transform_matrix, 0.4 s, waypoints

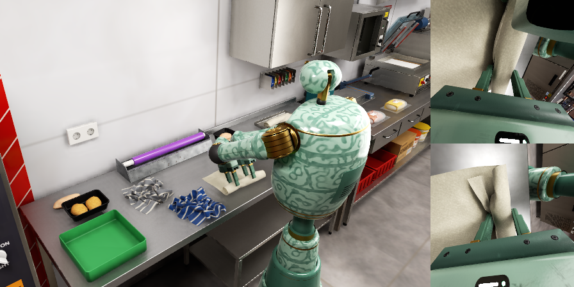R 376 -35 33, -51 0 -86, -86 -1 51, 40. L 380 83 35, -51 -1 -86, -86 0 51, 40. Base. Camera -668 1193 1105, 64 -59 -48, -67 -74 3
right matrix: 0.004 -0.863 -0.506 0.376 -1.000 -0.005 0.000 -0.035 -0.003 0.506 -0.863 0.033; gripper: 0.040
left matrix: 0.006 -0.862 -0.506 0.380 -1.000 0.000 -0.013 0.083 0.011 0.506 -0.862 0.035; gripper: 0.040
base: 0.000 0.000 0.000

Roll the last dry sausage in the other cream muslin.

right matrix: 0.004 -0.825 -0.566 0.375 -1.000 -0.005 0.001 -0.035 -0.004 0.566 -0.825 0.033; gripper: 0.038
left matrix: 0.018 -0.832 -0.555 0.380 -1.000 -0.012 -0.014 0.083 0.006 0.555 -0.832 0.035; gripper: 0.037
